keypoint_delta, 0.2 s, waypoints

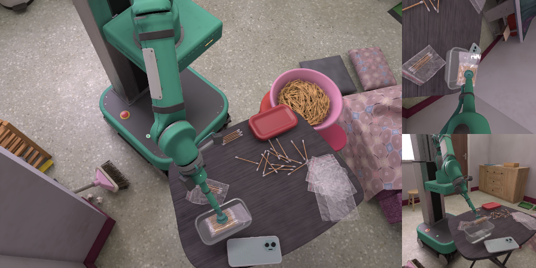R 62 873 137, 41 76 -51, 56 -65 -52, 0. Camera 1584, 0 91 42, 100 0 0

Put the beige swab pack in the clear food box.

R490504499503499499504499500
